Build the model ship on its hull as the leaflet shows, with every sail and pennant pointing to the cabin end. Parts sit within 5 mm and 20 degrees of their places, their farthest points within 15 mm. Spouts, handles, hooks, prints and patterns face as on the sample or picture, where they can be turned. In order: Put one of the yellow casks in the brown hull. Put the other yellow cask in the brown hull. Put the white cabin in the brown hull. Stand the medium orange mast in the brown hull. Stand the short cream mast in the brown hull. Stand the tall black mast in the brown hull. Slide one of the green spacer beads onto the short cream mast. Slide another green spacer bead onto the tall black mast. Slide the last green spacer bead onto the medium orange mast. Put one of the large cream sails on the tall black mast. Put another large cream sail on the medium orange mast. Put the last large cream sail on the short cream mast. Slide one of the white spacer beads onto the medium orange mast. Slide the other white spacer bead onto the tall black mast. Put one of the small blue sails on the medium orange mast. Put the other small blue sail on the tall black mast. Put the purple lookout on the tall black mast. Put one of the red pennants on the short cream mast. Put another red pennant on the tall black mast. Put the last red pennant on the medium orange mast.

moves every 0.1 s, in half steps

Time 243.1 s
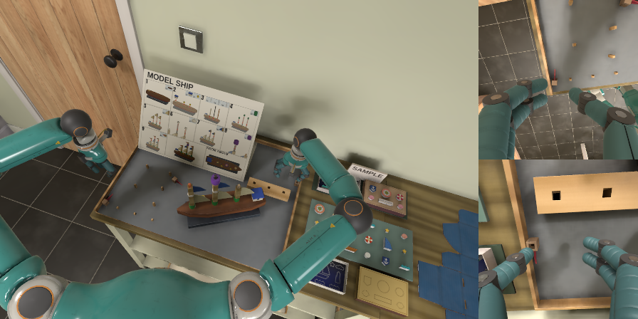C557 R569746394500600500405500532064t500459645i512540647m488540647e587672323 L409713375500600500586500449027t500522645i512478646m488478647e350662328

R500512500
R500512500
R500514500
R500514500
R496510502
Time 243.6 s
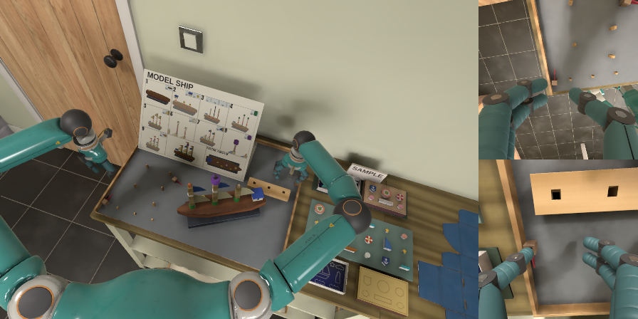C557 R569748394500600500405500532064t500459645i512540647m488540647e587673323 L409713375500600500586500449027t500522645i512478646m488478647e350662328

R492508502
R491506503
R491506503
R494506501t500502501
R497506501t500502501
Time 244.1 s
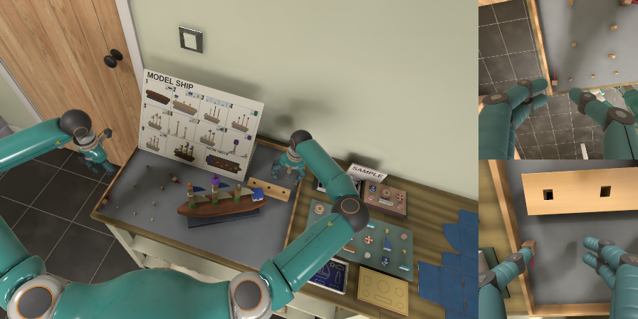C557 R567748395501600500405501532066t500457646i512540647m488540647e586673325 L409713375500600500586500449027t500522645i512478646m488478647e350662328

Rt500503501
hold
Rt500504500
R493506503
R485504505t500504500
R481504507t500504500
R481504507
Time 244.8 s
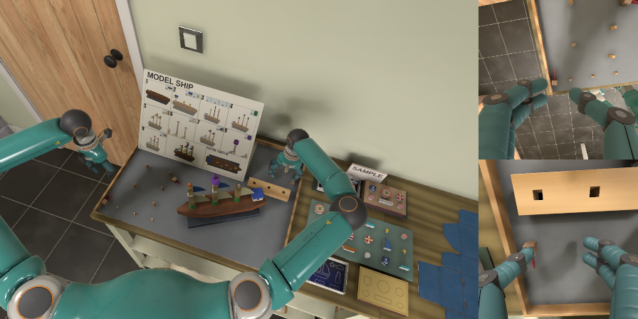C557 R565748396501600500405501531063t500460646i512540647m488540647e585673326 L409714375500600500586500449027t500522645i512478646m488478647e350662328

R481504507t500502500
R480504506
R481504507
R482504505
R491504503t500500501
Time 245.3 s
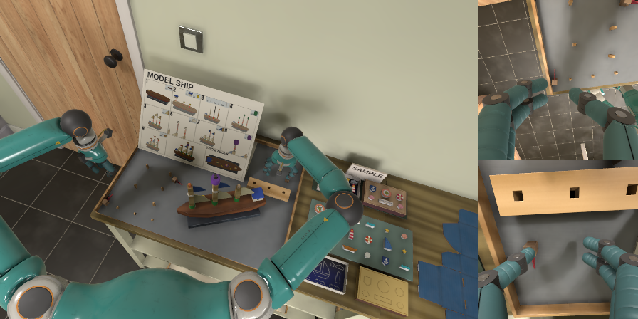C557 R560748398501600500405501531062t500461645i512540647m488540647e583673329 L409713375500600500586500449027t500522645i512478646m488478647e350662328

R496504502t500499500
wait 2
R500500500
R500494500t500499500
R502486501
R503482499500502500500t500504500i500496500m500496500
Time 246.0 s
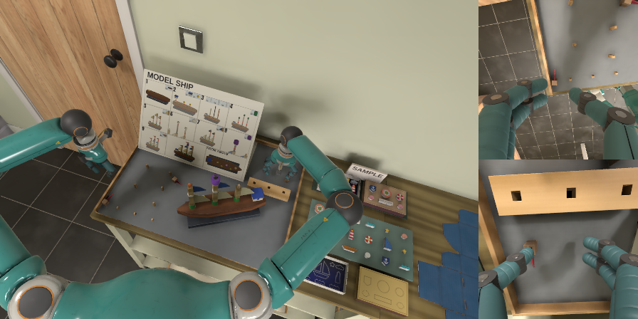C557 R560748398500600500405500532063t500459645i512540647m488540647e583673329 L409714375500600500586500449027t500522645i512478646m488478647e350662328

R504482498497512501500t500512500i500488500m500488500
R507484500494524501500t500512500i500488500m500488500e493488503
R522492500493530503500t500512500i500487500m500487500
R534498498493530503500t500505500i500495500m500495500
R541502496492528502500t500505499i500496499m500496499
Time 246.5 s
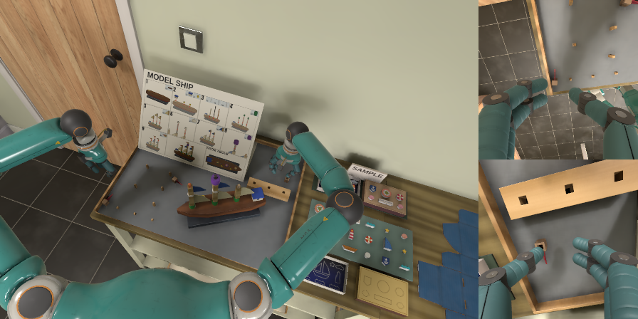C557 R564744398498600496413501550035t500473645i512526647m488526647e582672329 L409714375500600500586500449027t500522645i512478646m488478647e350662328

R540500497493528500500t500503500i500496500m500496500
R530502498493530500500t500505500i500494500m500494500
R520504499493528500500t500502500i500498500m500498500
R508504498496516500500t500508498i500494498m500494498
Rt500502499i500497499m500498499
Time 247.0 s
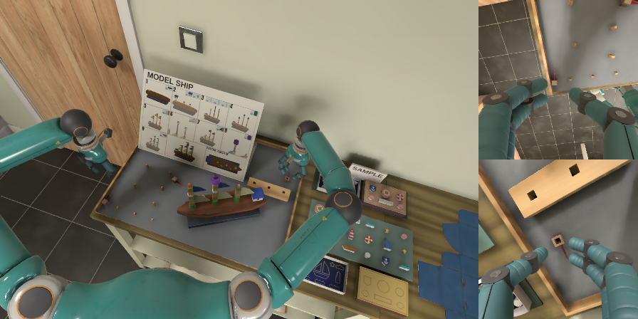C557 R571744397496599490427504568025t500479645i512521646m488521646e582673329 L409713375500600500586500449027t500522645i512478646m488478647e350662328

R500502500t500505499i500495499m500495499
R500500500500500500500t500498501i500501501m500501501
R500502500
R500504500
R500510500
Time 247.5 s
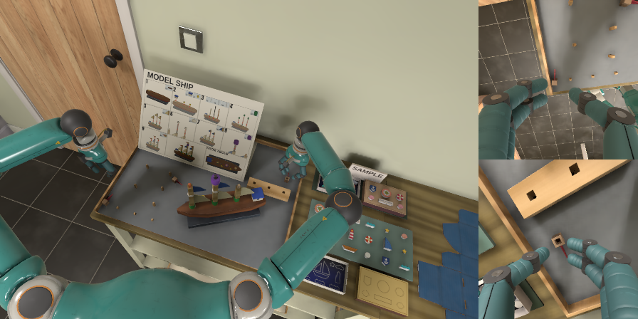C557 R571745397496599491427504569023t500480645i512519647m488520647e582673329 L409713375500600500586500449027t500522645i512478646m488478647e350662328

R500520500
R500528500
R500532500
R499530502
R500518500
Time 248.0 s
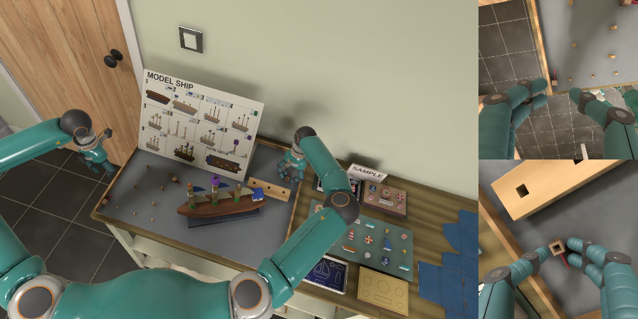C557 R571752397496599490427504568023t500479645i512520647m488520647e582676330 L409713375500600500586500449027t500522645i512478646m488478647e350662328

R502506501
hold
Rt500503500i500496500m500496500
Rt500504500i500495500m500495500
Ri500495500
Rt500504500i500495500m500495500
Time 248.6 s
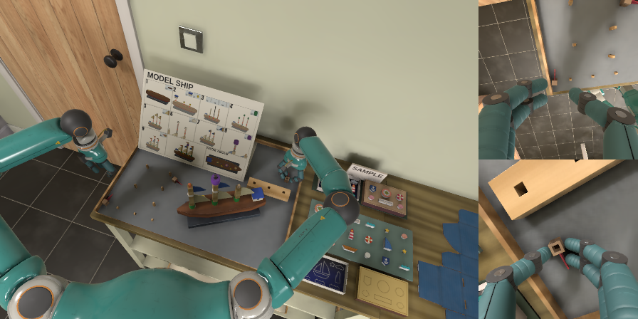C557 R571753397496599491427504568017t500482645i512516647m488517646e582676330 L409714375500600500586500449027t500522645i512478646m488478647e350662328

Rt500504500i500495500m500495500
Rt500504500i500495500m500495500
Rt500499500i500499500m500495500
Rt500502499i500498499m500499499
Rt500505498i500495498m500498499
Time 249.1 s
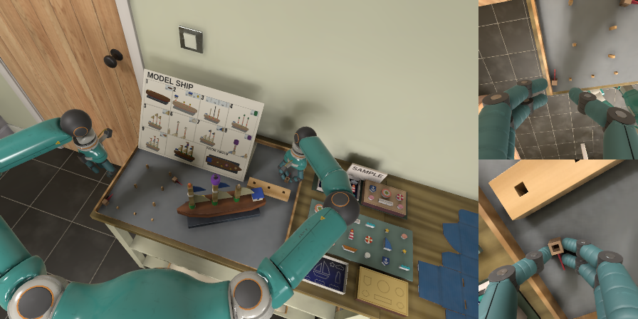C557 R571753397496599491427504568011t500484645i512513647m488511647e582676330 L409714375500600500586500449027t500522645i512478646m488478647e350662328

Rt500509497i500493497m500497498
hold
Rm500496498
Rm500496499
hold
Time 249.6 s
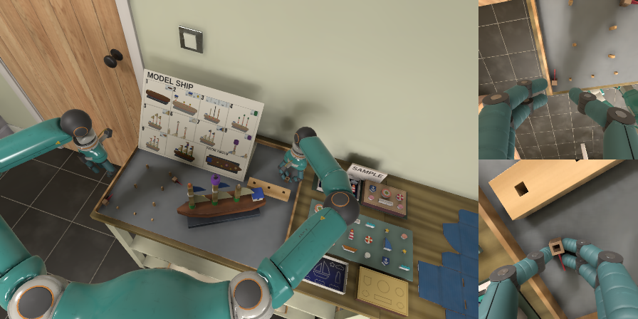C557 R571753397496599490427504568009t500486645i512512647m488511646e582676330 L409713375500600500586500449027t500522645i512478646m488478647e350662328

hold
R500498500
R500496500
R500492500
R500490500499498502500
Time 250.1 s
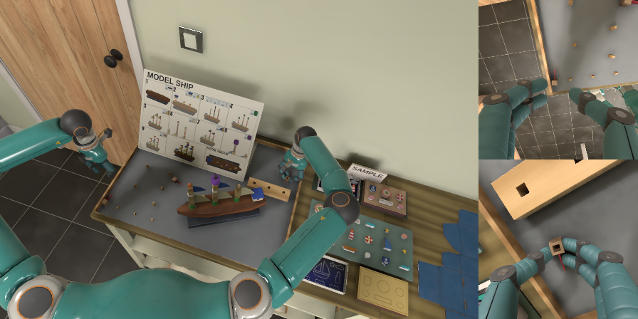C557 R571752397496599490427504568009t500486645i512512647m488511646e582676330 L409713375500600500586500449027t500522645i512478646m488478647e350662328

R500486500506488506500
R501486498514478511500
R499484497517474514500e522486469
R497484501517472514500
R490486508517472514500
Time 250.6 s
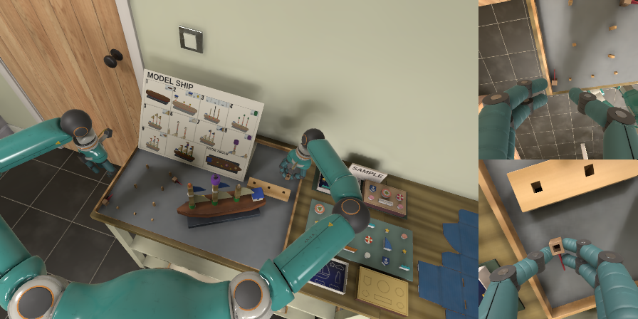C557 R570747397487599501415488551009t500486645i512512647m488511646e586674324 L409713375500600500586500449027t500522645i512478646m488478647e350662328

R485494512517472514500
R483498515520474513500
R482500517521474511500
R479500517522474510500
R478502519522474510500
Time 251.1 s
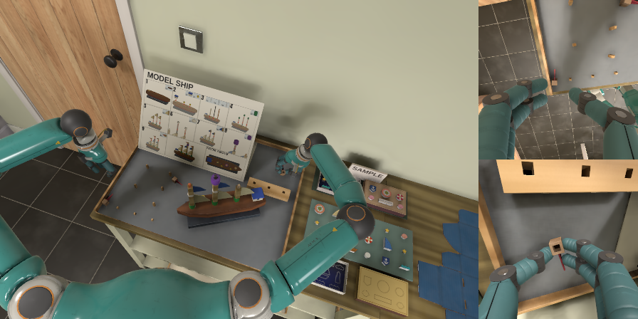C557 R565747402475596515407471525009t500486645i512512647m488511646e589675321 L409713375500600500586500449027t500522645i512478646m488478647e350662328

R478502519522474510500
R478502519523474508500
R480502520524476506500
R480500523524476506500
R483496522524476506500
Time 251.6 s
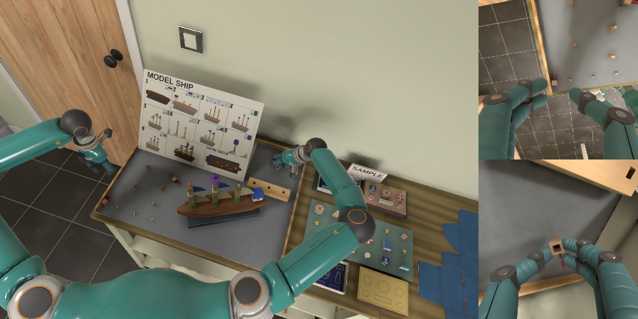C557 R560747407464590527407464498009t500486645i512512647m488511646e590678319 L409713375500600500586500449027t500522645i512478646m488478647e350662328

R484494521526476505500
R485494516526476505500
R486496515526478505500
R489498514527478503500
R487498513529478502500
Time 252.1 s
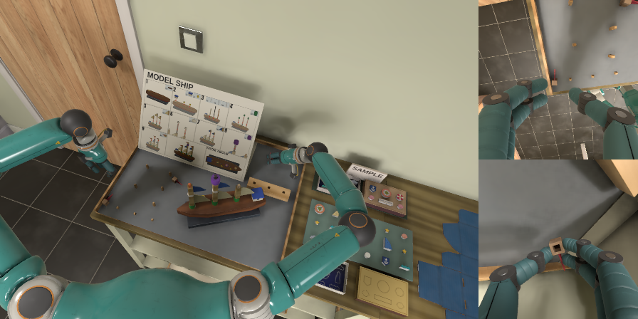C557 R555746412454580538412464469009t500486645i512512647m488511646e592681318 L409713375500600500586500449027t500522645i512478646m488478647e350662328

R488498511529478502500e507508493
R490500508528480501500e505506492
R493500507529482500500
R494502506531482501500
R497502505531480501500
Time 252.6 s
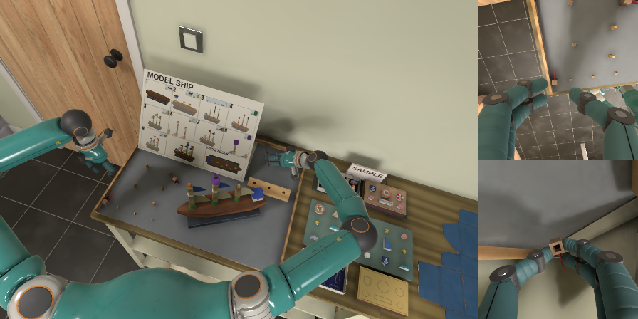C557 R553746415444566550421477443009t500486645i512512647m488511646e594684315 L409714375500600500586500449027t500522645i512478646m488478647e350662328

R496506502529482500500
R499504502519490500500e507522490
hold
hold
hold
R497510501
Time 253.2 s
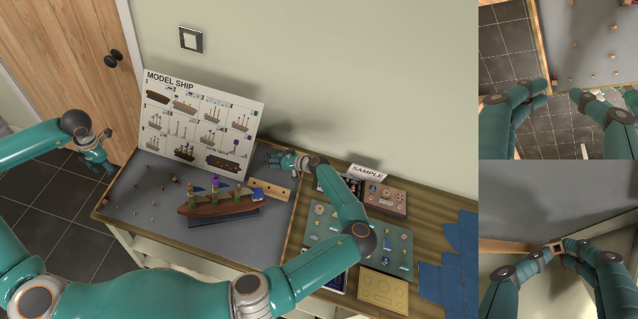C557 R552746415441561553425483436009t500486645i512512647m488511646e595688314 L409713375500600500586500449027t500522645i512478646m488478647e350662328

R497522501
R500526500e500520500
R502522501t500505498i500495498m500498499e500520500
R500516500t500502500i500498500m500499500e500514500
Rt500499500i500501500m500501500
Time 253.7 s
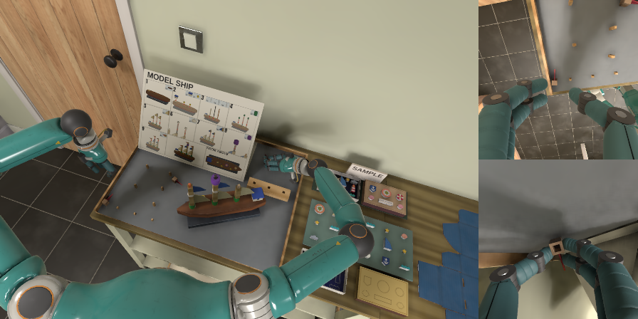C557 R552752416441561553425483436009t500486645i512513647m488512646e595692314 L409714375500600500586500449027t500522645i512478646m488478647e350662328

Rt500498500i500502500m500502500
Rt500497500i500503500m500504500
Rt500496500i500504500m500505500
Rt500493500i500508500m500508500
Rt500495500m500507500
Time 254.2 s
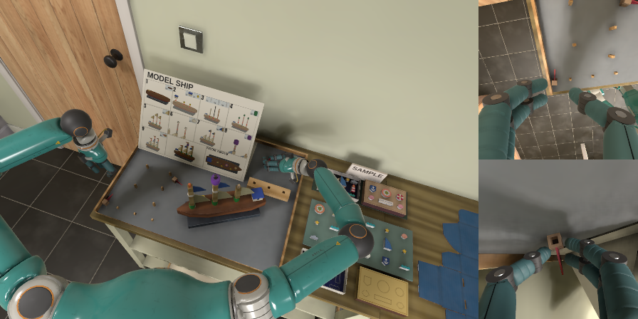C557 R552752416441561553425483436017t500482645i512517647m488516646e595692314 L409713375500600500586500449027t500522645i512478646m488478647e350662328

hold
hold
Rt500499500i500500499
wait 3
R500486500
R503472499e503496495
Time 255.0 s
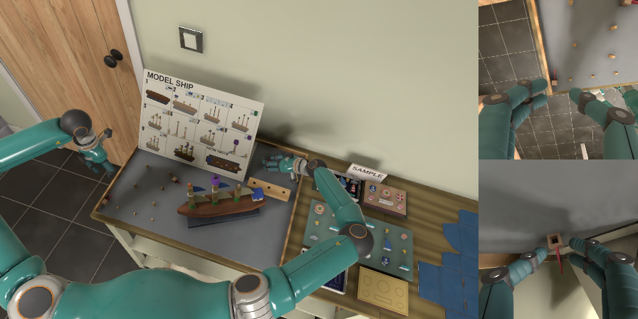C557 R552751416441561553425483436028t500477645i512522646m488522646e595692314 L409714375500600500586500449027t500522645i512478646m488478647e350662328

R503456499
R501450498
R500450500501500498500
R500464500498502499500
R500476500488508504500
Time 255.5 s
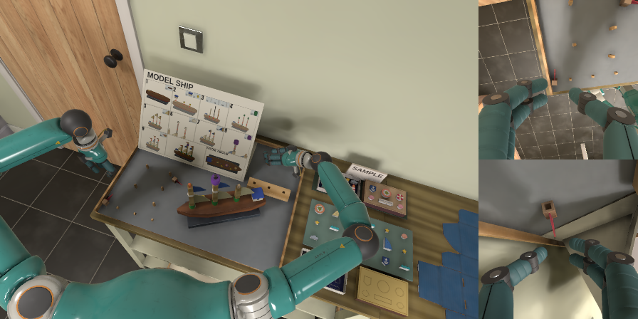C557 R552740415442561553425484436028t500477645i512522646m488522646e596688312 L409714375500600500586500449027t500522645i512478646m488478647e350662328

R500480500479516510500
R499478502474522511500
R498476499474522511500
R498470499475522510500
R500464500475524510500
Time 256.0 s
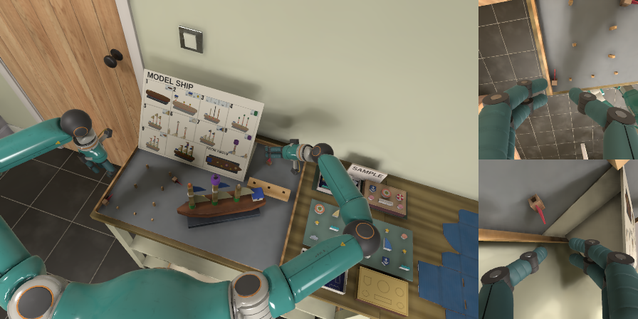C557 R552733415445567550417464457028t500477645i512522646m488522646e595683313 L409714375500600500586500449027t500522645i512478646m488478647e350662328

R500456500475524510500
R500452500475524510500
R498450499475524510500
R498448499476524508500
R498446499476526508500
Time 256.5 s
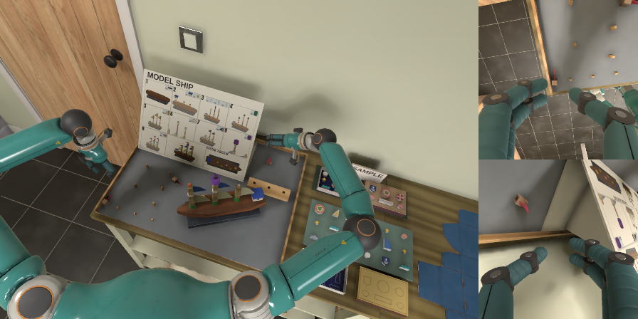C557 R552722415449573546414451483028t500477645i512522646m488522646e593678315 L409713375500600500586500449027t500522645i512478646m488478647e350662328

R498446499476526508500e488474511
R498448499477526509500
R497446498477526509500
R497446498477528506500
R497448498477528506500
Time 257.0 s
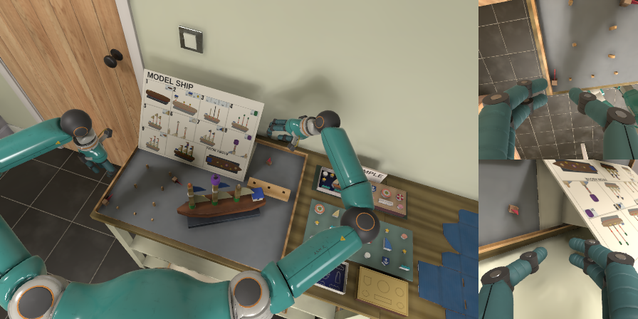C557 R552706415455579541419444519028t500477645i512522646m488522646e590672318 L409713375500600500586500449027t500522645i512478646m488478647e350662328

R498448499478528507500
R498446496478528507500
R498446496480528506500
R498448496480528506500
R498448496480530506500
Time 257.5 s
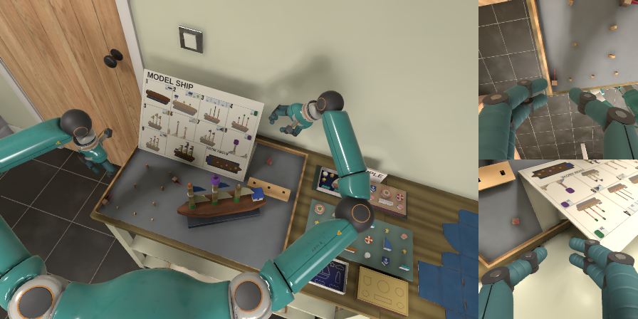C557 R551693414459584537430446547028t500477645i512522646m488522646e585667323 L409713375500600500586500449027t500522645i512478646m488478647e350662328

R496448495481530504500e476466515
R499448494481530504500e474466514
R497446493481530504500
R500448493481530504500
R501448491483530504500
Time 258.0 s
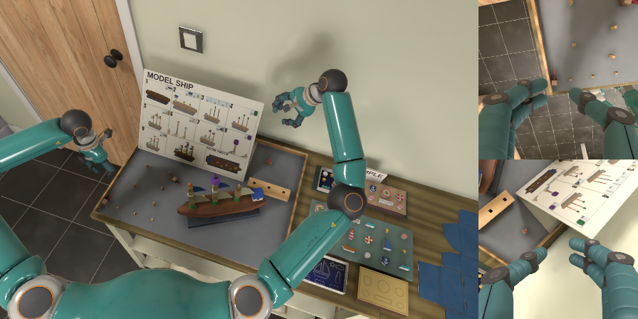C557 R551679412465588531450454573028t500477645i512522646m488522646e578659328 L409714375500600500586500449027t500522645i512478646m488478647e350662328

R503450488483530504500e473466509
R505450484482530502500e470464506
R515456481482532502500
R525466480484532502500
R536484481484532502500
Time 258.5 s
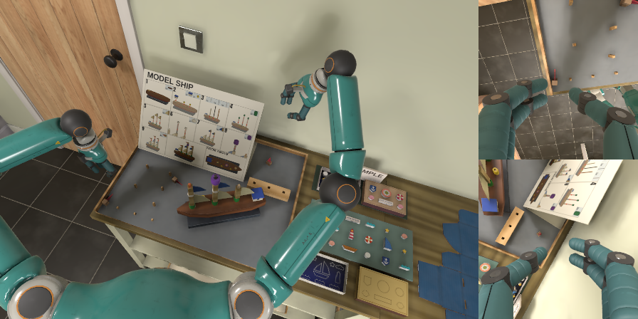C557 R554665408471592526478467592028t500477645i512522646m488522646e572651329 L409714375500600500586500449027t500522645i512478646m488478647e350662328

R542500482484532502500i500501500
R544518488484532502500t500504499i500498500m500498500
R538530493486532500500t500502500
R529540500484532499500t500503500
R518546505486532500500t500500501
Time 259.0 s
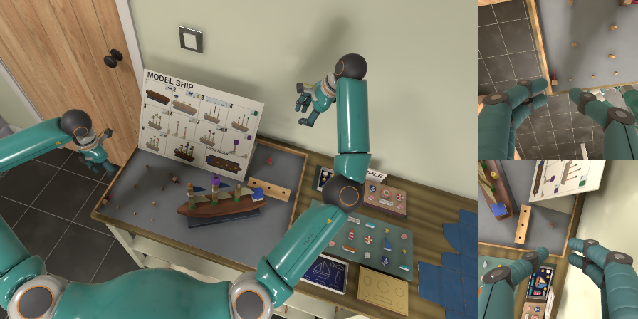C557 R564670404477595520507481598024t500479645i512520646m488520646e573652328 L409713375500600500586500449027t500522645i512478646m488478647e350662328

R502548511487534499500
R490548515487534499500t500499500
R481548519487534499500
R479548517488534500500e493506510
R479546515489534498500
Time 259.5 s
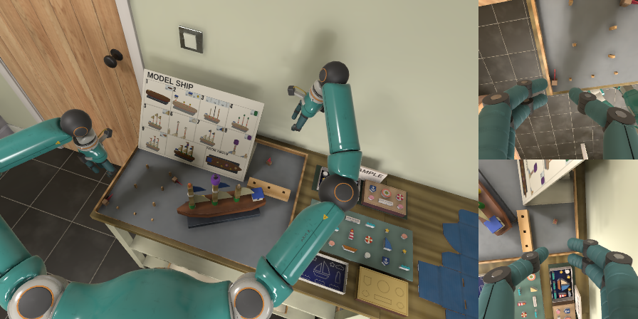C557 R562684408484598514538493592024t500479646i512520646m488520646e573656331 L409714375500600500586500449027t500522645i512478646m488478647e350662328

R481540511489530498500
R487526508494518498500
R497510505
R500500500500502500500
R501500498
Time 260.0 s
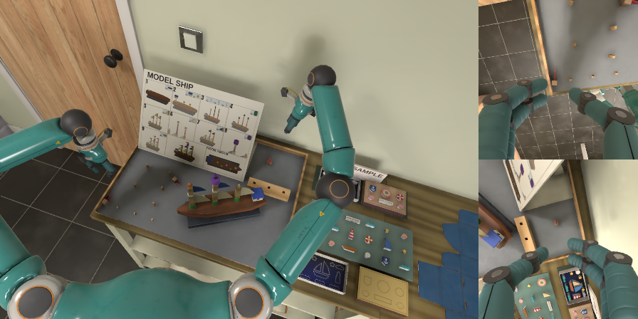C557 R560689410487598512551496586024t500479646i512520646m488520646e572657333 L409714375500600500586500449027t500522645i512478646m488478647e350662328

hold
R499504502500502500500
R494520506496514500500
R487538508491526499500
R483548511491534496500
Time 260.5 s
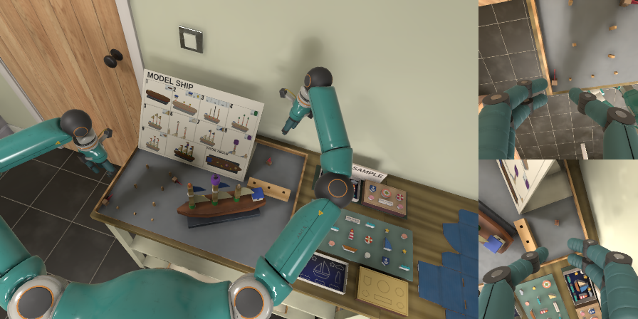C557 R559693411489599510559499581024t500479646i512520646m488520646e571658334 L409713375500600500586500449027t500522645i512478646m488478647e350662328

R483550511491534496500
R486550507491534496500
R488552507491534496500
R488552507492534495500
R490552508493536493500
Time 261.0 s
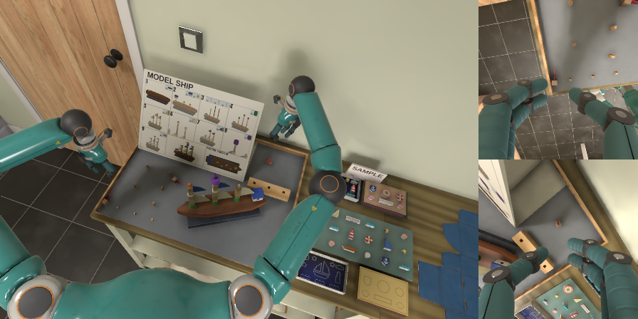C557 R555706413494600504580502560024t500479645i512520646m488520646e569663338 L409713375500600500586500449027t500522645i512478646m488478647e350662328

R491552506494536494500e491508511
R492552505493532496500
R493550503497520498500
R495552504
R496552502
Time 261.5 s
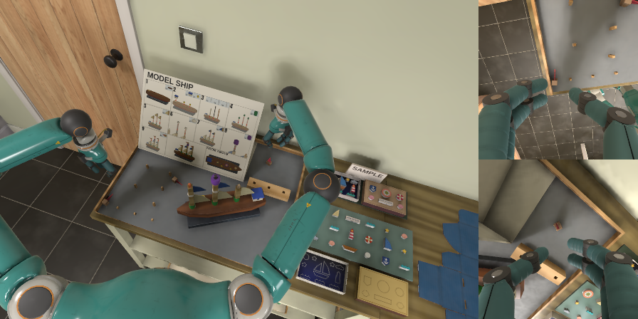C557 R553721414500600500593500538024t500479646i512520646m488520646e568667340 L409713375500600500586500449027t500522645i512478646m488478647e350662328

R496552502
R497550501
R497548501
R499544502
R499538502
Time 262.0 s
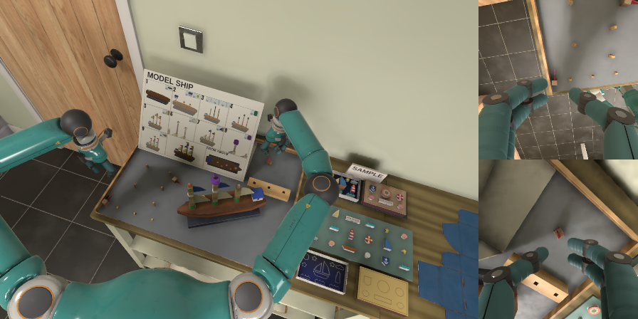C557 R553734414500600500592500538024t500479646i512520646m488520646e569673341 L409713375500600500586500449027t500522645i512478646m488478647e350662328

R500532500
R500528500
R500522500
R499516502
hold
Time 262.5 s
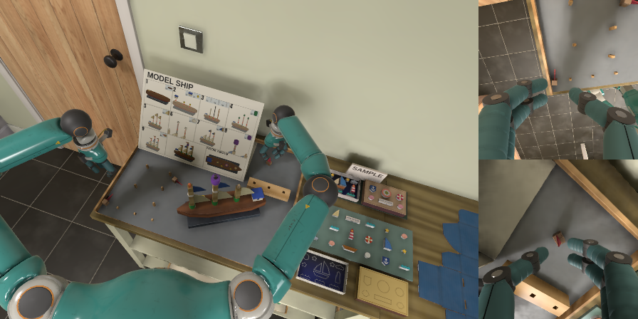C557 R553741414500600500592500538024t500479646i512520646m488520646e570676342 L409713375500600500586500449027t500522645i512478646m488478647e350662328

R500502500
hold
hold
R502502497498492499500
R506504494498486499500
R505506496500490500500e505492496
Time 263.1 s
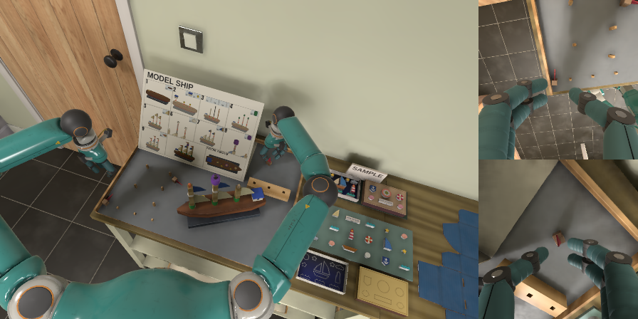C557 R553742414500600500590500543024t500479645i512520646m488520646e570676341 L409714375500600500586500449027t500522645i512478646m488478647e350662328

R502508497e501494498
R500508500
R500514500
R500528500
R500542500
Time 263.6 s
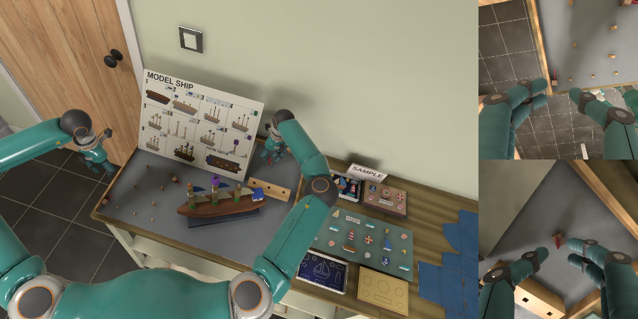C557 R553746413500600500590500544024t500479645i512520646m488520646e570676341 L409713375500600500586500449027t500522645i512478646m488478647e350662328

R500542500
R499534502
R500520500
R500506500
hold
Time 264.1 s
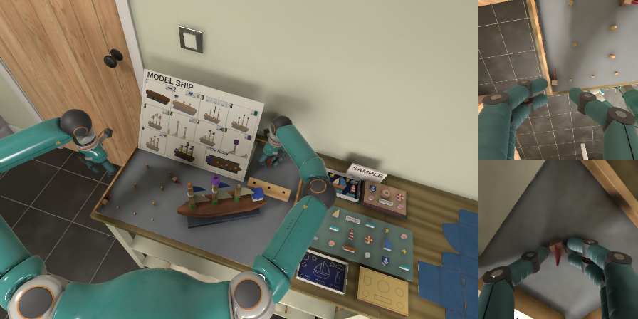C557 R553753413500600500590500544024t500479645i512520646m488520646e570680342 L409713375500600500586500449027t500522645i512478646m488478647e350662328

Rt500504500i500497500m500496500
R500500500t500505500i500496500
Rt500505500m500496500
Rt500505500i500496500m500495500
Rt500505500i500496500
Rt500505500i500496500m500495500
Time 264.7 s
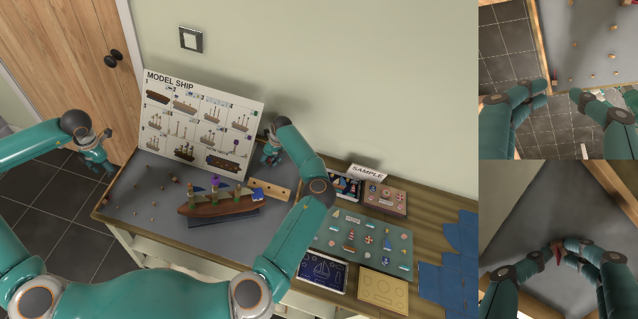C557 R553753413500600500590500544011t500486646i512515646m488514646e570680342 L409713375500600500586500449027t500522645i512478646m488478647e350662328

Rt500503500i500499500m500495500
Rt500499500i500501500m500495500
Rm500495500
Rm500495500
Rt500502499i500499499m500500499
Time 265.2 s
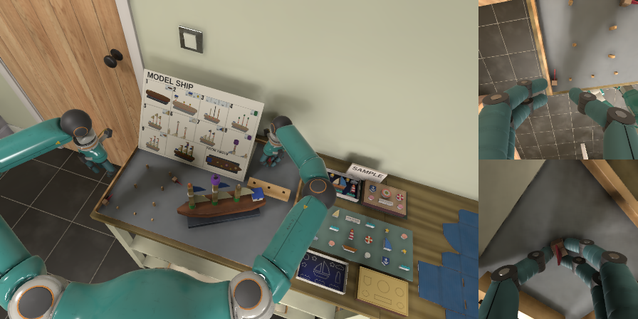C557 R553753413500600500590500544009t500486646i512516647m488508647e570680342 L409714375500600500586500449027t500522645i512478646m488478647e350662328

Rt500506498i500496499m500499499
Rt500509497i500494498m500497498
Ri500493498
hold
Ri500492498
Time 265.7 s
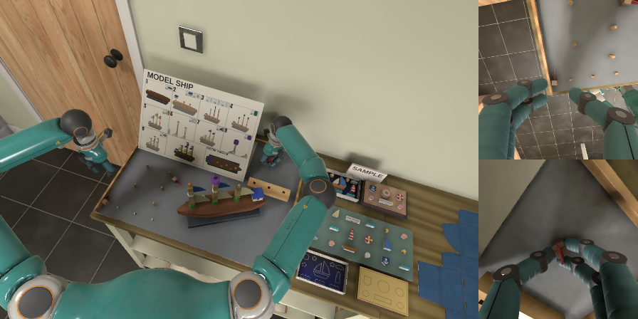C557 R553753413500600500590500544004t500489645i512515646m488505645e570680342 L409713375500600500586500449027t500522645i512478646m488478647e350662328

Rt500503499i500494498m500499500
hold
hold
R500498500
R500494500
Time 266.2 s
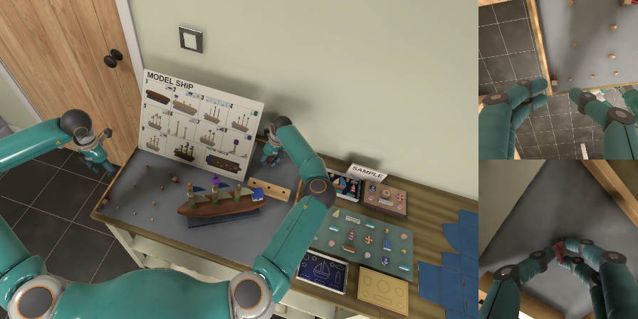C557 R553753413500600500590500544004t500489645i512515647m488505646e570680342 L409713375500600500586500449027t500522645i512478646m488478647e350662328

R503490499
R510488499
R524492499
R539496499
R544500498
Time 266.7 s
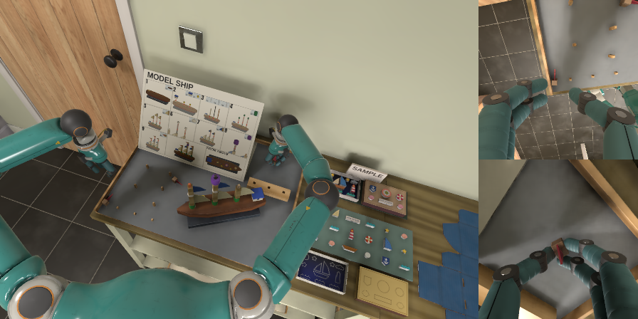C557 R558751413500600500590500544004t500489645i512515647m488505646e572679341 L409713375500600500586500449027t500522645i512478646m488478647e350662328

R544502498
R532508499
R514510500
R504510500
R500506500t500503499i500495499m500500499
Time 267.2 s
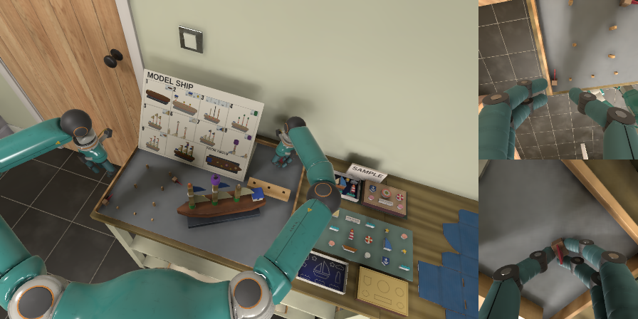C557 R565753413500600500590500544004t500489645i512515647m488505646e573681340 L409714375500600500586500449027t500522645i512478646m488478647e350662328

R500504500t500501500i500498500m500500499
Rt500499500i500501500m500501500
Rt500498500i500502500m500502501
Rt500497500i500503500m500504501
Rt500496500i500504500m500505501
